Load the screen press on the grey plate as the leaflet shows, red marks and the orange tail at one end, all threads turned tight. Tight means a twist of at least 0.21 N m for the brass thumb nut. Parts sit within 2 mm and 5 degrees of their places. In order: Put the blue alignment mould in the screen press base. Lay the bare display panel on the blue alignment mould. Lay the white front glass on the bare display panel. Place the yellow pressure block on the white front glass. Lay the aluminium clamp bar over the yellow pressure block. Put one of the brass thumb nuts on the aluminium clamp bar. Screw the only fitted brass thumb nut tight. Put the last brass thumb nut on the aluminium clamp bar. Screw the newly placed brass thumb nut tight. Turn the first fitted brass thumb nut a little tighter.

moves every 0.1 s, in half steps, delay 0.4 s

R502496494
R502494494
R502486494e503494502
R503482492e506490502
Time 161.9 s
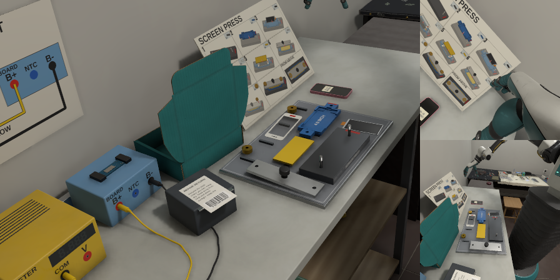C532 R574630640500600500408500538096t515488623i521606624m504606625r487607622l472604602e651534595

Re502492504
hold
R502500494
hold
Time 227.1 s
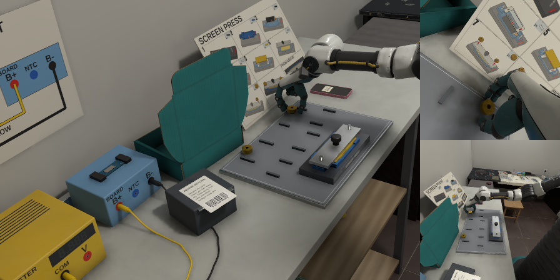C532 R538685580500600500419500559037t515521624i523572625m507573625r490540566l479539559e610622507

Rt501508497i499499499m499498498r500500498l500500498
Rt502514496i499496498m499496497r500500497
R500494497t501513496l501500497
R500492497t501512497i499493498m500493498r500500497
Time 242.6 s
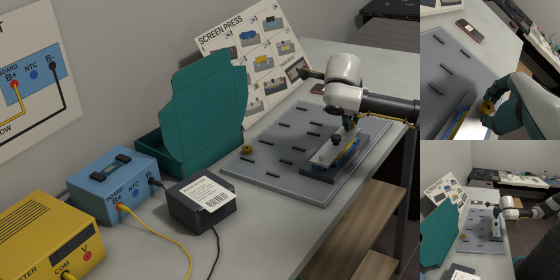C532 R569674533500600500553500585021t514529624i524565626m507564625r490543556l478542551e625643475

R503496500500376500500
R501496498500374500500i500501500
R501496498500378500500r500498503l501498502
R500496497499380502500r500497504l501497503
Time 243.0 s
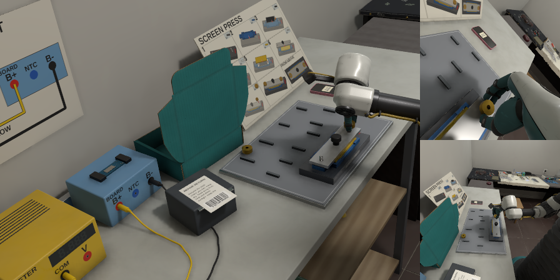C532 R569674533500600500516500599028t514525624i524568626m507568625r490543556l478542551e637643475

R498498496499386502500t501500500r500498506l500498505
R498498496499388502500r500499505
R498496496499402502500l500500503
R498496499499422502500r500500502
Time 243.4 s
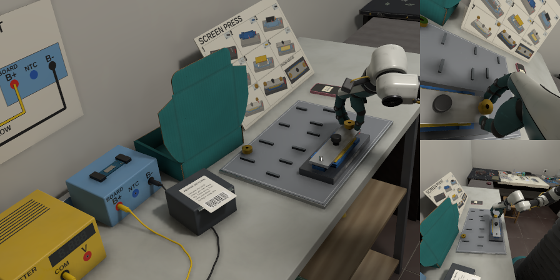C532 R570674533501600501437500578031t514524624i524569626m507570625r490541559l479540553e663629494

R496496499497436500500r500500502l501500502
R497498500497442500500r500500502
R497496500500442500500l500500502
R500498503500442500500
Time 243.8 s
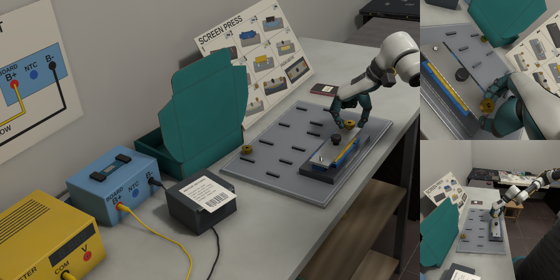C532 R570674533500600501402500521031t515523624i524570626m507570625r490540564l478539557e670602517

R500498500500444500500l500500501
R498498499500444500500
R498496496500442500500
R500496497500430500500
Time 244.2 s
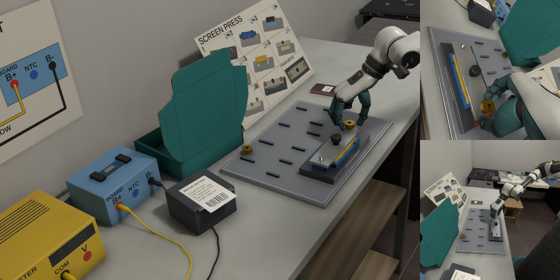C532 R570674533500600501401500486031t515524624i524569626m507570625r490540565l479539559e666594523

R500496497500416500500
R497498498498406499500
R497498498500402497500m499500500
R497498498501400498500
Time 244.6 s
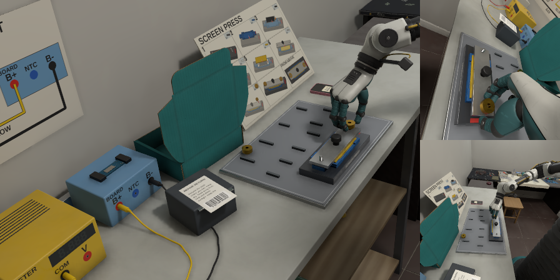C532 R570674533500600501414500449031t515524624i524570626m507570625r490540566l479539559e661595525

R498496496501426498500
R500496497501464498500
hold
R503498500
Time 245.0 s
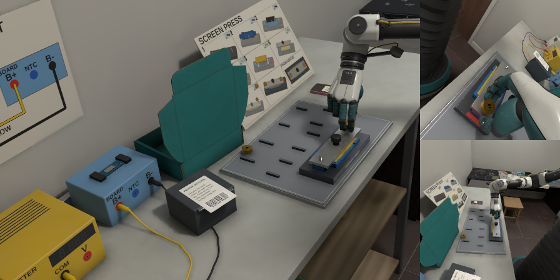C532 R569674533499600500461500408031t515524624i524569626m506570625r490540566l479539559e646612519

hold
hold
Rt500502500i500496500m500498500
Rt500511500i500494500m500489500
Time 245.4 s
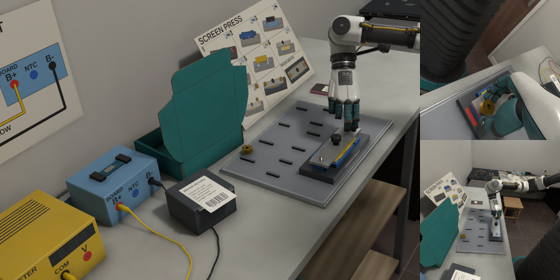C532 R569674533500600500485500401031t515524624i524569626m506570625r490540566l479539559e636618516

Ri500494500
Rt500504500i500498500m501500500
Rt500503499i499497499m500498498
Rt501509497i499494498m500495497r500500498l500500498
Rt501512496i499492498m500491497r500500497l501500497
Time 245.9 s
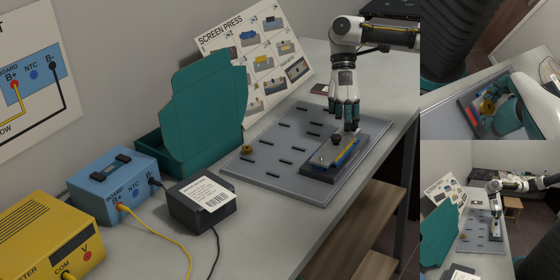C532 R569674533500600500485500401025t515526624i524567626m506567626r490540566l479539559e635618516

R501498498500526500500t501509497i499494498m500493497
R501498498500564500500m500493498r500500497l501501497
R503496500500590500500t501510498r500500497
R504496501500598500500t501511497i499494498l500500498
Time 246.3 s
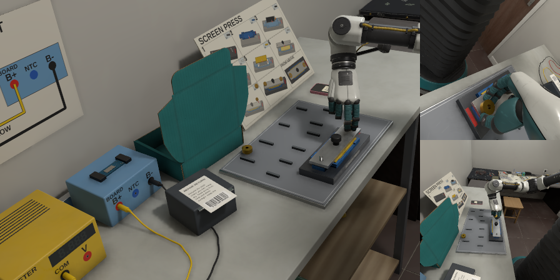C532 R569674533500600500485500401022t515529625i524565626m506566626r490540565l479539559e635618516

R503496500500596500500t501512497i499493498m499492497r500500497l500500498
R501498498500584500500t502512496i499492498m499490496l500500498
R501498498502570501500t502512497r500501497l500501498
R501496498502562501500l500501498
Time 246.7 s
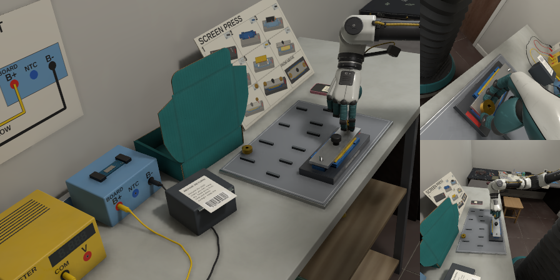C532 R569674533500600500452500412021t515529624i524564625m507566626r490540561l479540555e647612519

R501496498502558501500
R501496498500558500500i498491498r499501499l500501499
R501496498499558502500
R500496497499558502500
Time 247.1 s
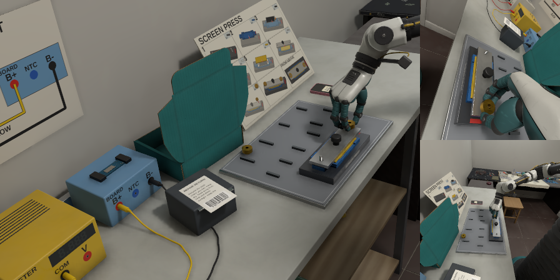C532 R569674533501600500409501458020t515530624i525565625m506566626r490540558l479540552e662594525

R500496497502562501500r500502499
R500498497503578500500
R501496498503592500500
R501496498500602500500
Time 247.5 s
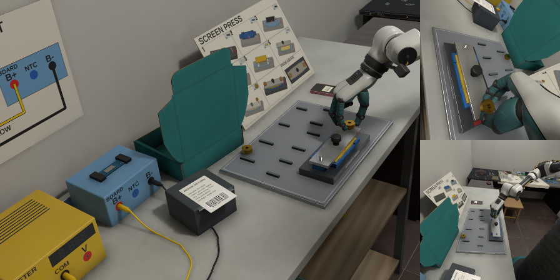C532 R569674533501600500400501491020t516530624i525565626m506566626r490541557l478541551e666593524

R500496500500608500500
R498496499501612498500
R498498499501614498500t498509497i498493498m500494498
R498498499501614498500i498494498m500495498
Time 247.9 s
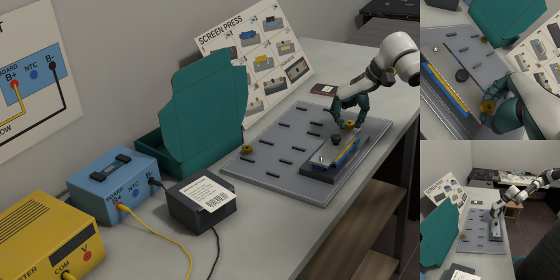C532 R569674533500600500412500548020t516530624i524565626m506566626r490543556l478542551e669617505

R500498500501614498500
R501498498500616497500
R501496498500614497500i499496499m500496499
R500496497501584496500
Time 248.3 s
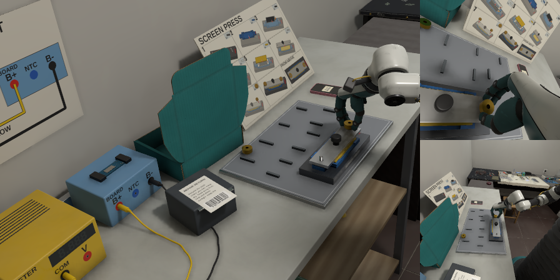C532 R569674533499600499461500592020t516529624i524564626m506565625r490543556l478542551e656636486

R501496498502540497500
R502496497501510498500
hold
Rt502512497i499495499m500494498
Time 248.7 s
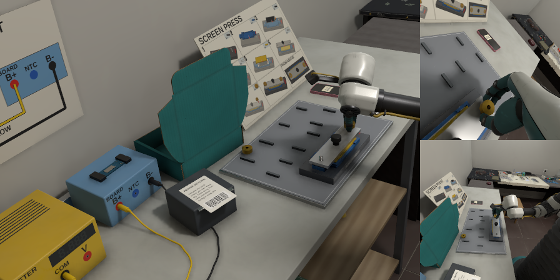C532 R569674533499600500545501589021t515528624i524564625m506565625r490543556l478542551e627643475

R501496498500496500500t501508498i500496499m500496499
R501496498500488500500t500502500i500499500m500499500
R502496497500468500500t499498500i500502500m500502500
R504498498499428502500t499496500i499504500m500504500
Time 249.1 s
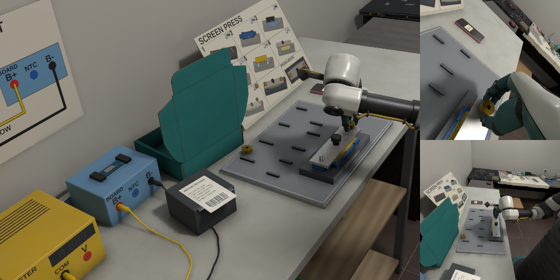C532 R569674533500600501554499584021t514528624i524564626m506565626r490543556l478542551e625643475

R504498498500394500500t499496500i500504500m500505500
R503496500500374500500i500503500
R501494498500372500500t500499500i500503500r500498502l500499501
R500496497499376502500r500499504l501497503
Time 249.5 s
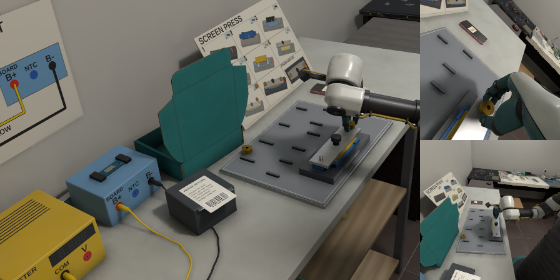C532 R569674533501600500546499589023t515527624i524565626m506566626r490543556l478542551e628643474

R498496496499382502500t501500500r500497505l501498505
R498496496499386502500m500499500r500499506l500499503
R498496496499386502500r500500504l500500502
R496496495499402502500r500500504l500500502
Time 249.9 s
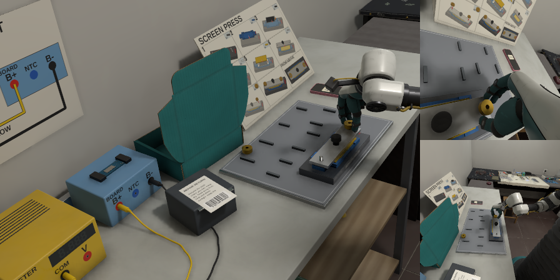C532 R570674533501600500461500592031t514524624i524569626m506570626r490542557l478541552e658634488

R495496496499422502500r500500502
R497496498499436502500r500500502
R498496499499438502500r500500501l501500502
R498498499497440500500
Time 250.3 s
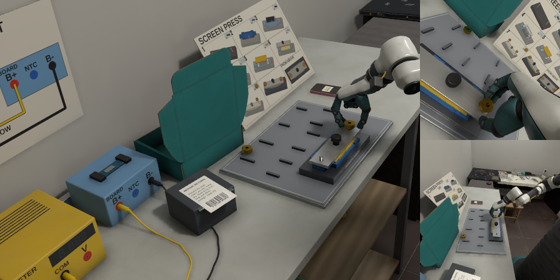C532 R570674533501600501412501547032t515523624i524571626m506570626r490540563l478539556e670613508

R497498500498442499500
R498498499500444500500l500500501
R498496499500442500500
R500496497500440500500
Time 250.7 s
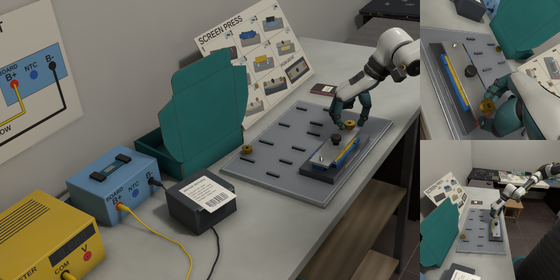C532 R570674533500600501400500500032t515523624i524570626m506570626r490540565l478539558e667596522

R498496496500428500500
R498498496500416500500
R497498498498406499500
R497498498500400497500
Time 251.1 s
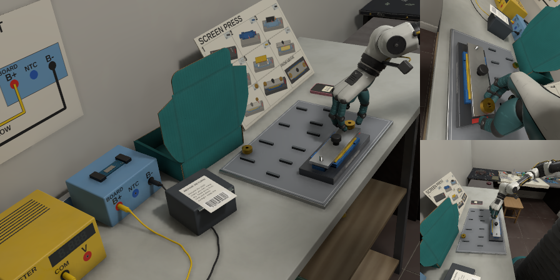C532 R570674534500600501410501457032t515523624i524571626m506570626r490540566l479539559e660596525

R498496496501400498500m501500499
R498496496501430498500
R501496498500466497500
R503498500
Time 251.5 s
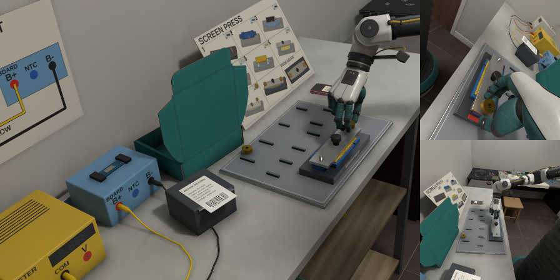C532 R570674534500600500440500420032t515523624i524570626m506570626r490540566l479539559e651608521

R503498500501500498500
hold
hold
hold
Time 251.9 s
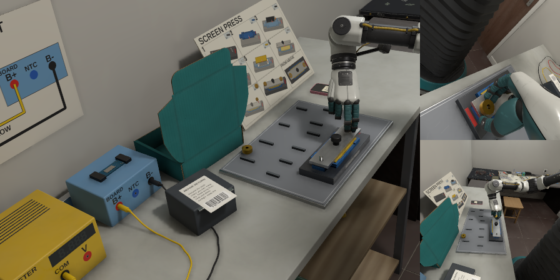C532 R569674533500600500485500401032t515523624i524570626m507570625r490540566l479539559e635618516

Rt500504500i500495499m500497500
Rt500511500i500494499m500490500
Ri500494500
Rt500505500i500501500m500501500
Rt501504498i500499499m499498498
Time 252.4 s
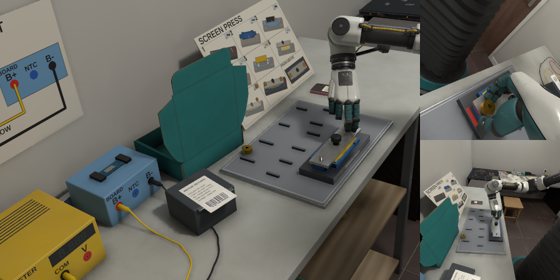C532 R569674533500600500486500401032t515523624i524570626m507570625r490540566l479539559e635618515

Rt501509496i499496498m499495497r500500498l500501498
R500498497500502500500t502513495i499492498m499491497r500500497l501500497
R501498498500530500500l501500497
R501496498502568501500r500500497l501501498
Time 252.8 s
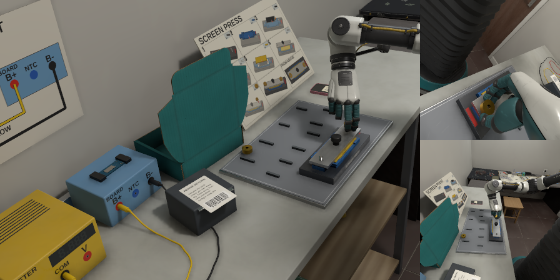C532 R569674533500600500486500401023t515528625i524566626m507566626r490540566l479539559e635618515

R504496498502594501500i499494499m500494498r500500497l501500498
R504496498502598501500t501512497l500500498
R503496500500594500500r500500497l500500498
R501496498499582502500
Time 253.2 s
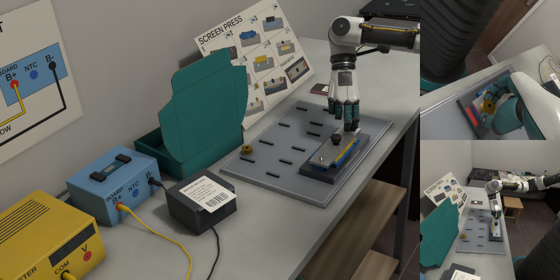C532 R569674533500600500479500402021t515530624i524566625m506565625r490540563l479539557e637617516

R501496498500570503500t502511497i499492498m500492497r500501497l500501498
R501498498502564501500
R501498498500560500500
R500496497500560500500i498492498r499501499l500501499
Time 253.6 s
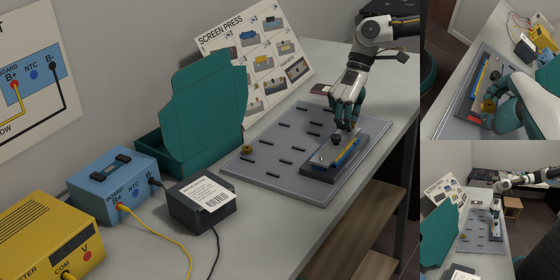C532 R570674533501600501425501433021t514531624i524567625m506567625r490540560l479540554e656603523

R500496497502558501500
R500496497502558501500
R500496497502564501500r500501499l500501499
R500496497500580500500
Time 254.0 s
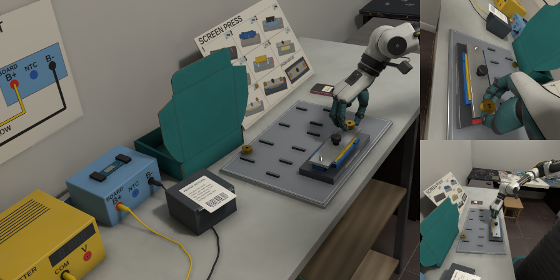C532 R570674533501600500403501478021t515531624i524567625m506566625r490541557l479541552e664593524

R498496499500594500500
R498496499502604501500
R498496499503608500500t500507498i499494498m500494498r500501499
R498496499501610498500t499507498m500496498
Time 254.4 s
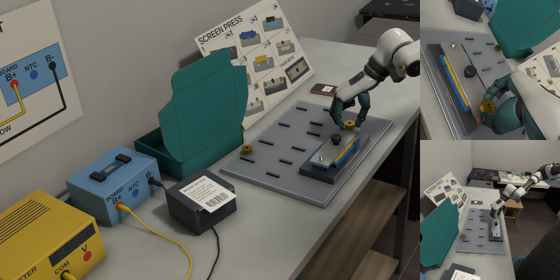C532 R570674533500600500401500513021t515531624i524567625m506566625r490542557l478542552e669600519

R498496499501614498500
R498498499501616498500t499508498i499495499m500496499
R498496499501616498500
R500496500500614497500t500511497
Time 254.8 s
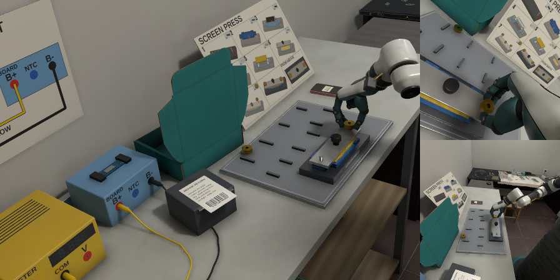C532 R570674533499600500438500579021t516530624i524566625m506565625r490543556l478542551e661632490

R500498500500610497500t501512497i499495499
R500496500501576498500t501511498
R500496500501534498500t501512497
Rt502514496i499494498m500495498
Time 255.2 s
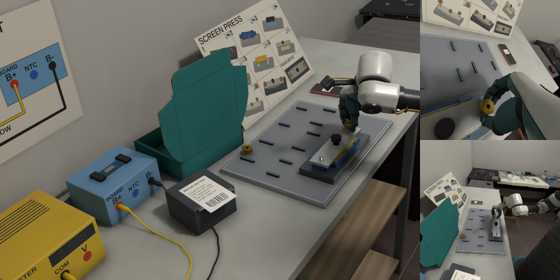C532 R569674533499600500513500599021t515529624i524566625m506565625r490543556l478542551e636643475

hold
hold
R501496498500490500500t501508498i500497499m500497499
R503496500500474500500t500501500i500499500m500499500
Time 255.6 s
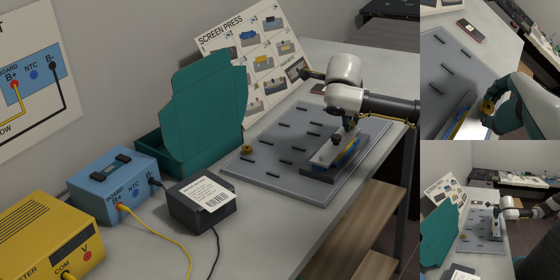C532 R569674533500600500553500585021t513529624i523565625m506565625r490543556l478542551e626643475

R502498501500436500500t500498500i500502500m500502500
R502498501500400500500t499496500i500504500m500505500
R503496500501376498500
R504496498502372501500i500501500
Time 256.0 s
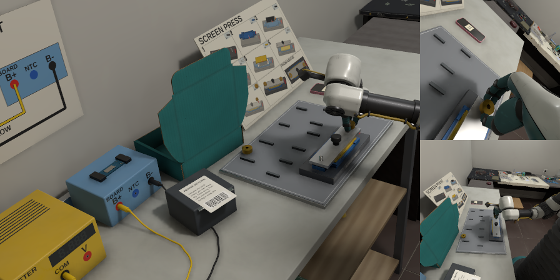C532 R569674533500600500550500586021t514529624i524565625m507565625r490543556l478542551e628643475

R502496497502376501500
R501496496499380502500t500499500i500500501r500499502l500499501
R498496496499384502500t501499500i500501500r500498506l501498505
R496498495497386500500i500501500r500499504l500499503
